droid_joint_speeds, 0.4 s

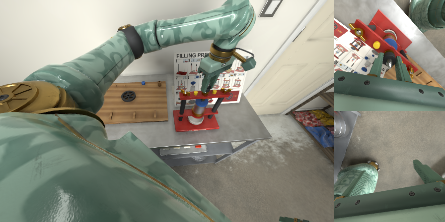R joints 21 67 -48 94 83 -72 43, 351 -449 722, 0 0 -100, 0 -100 0, 110. L joints 92 31 -73 99 137 -132 7, 481 136 1056, -2 0 -100, -95 30 1, 29. Torso joints 334. Base. Head 40 55. Camera 123 46 1359, 44 37 -82, 64 -77 0

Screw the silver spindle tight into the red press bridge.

[0.00, 0.01, 0.00, 0.01, 0.00, 0.00, 0.00, 0.00, -0.17, -0.05, 0.23, 0.01, 0.08, -0.29, -1.71, 0.64, -0.003, 0.000, 0.000, 0.000, 0.00, 0.00]
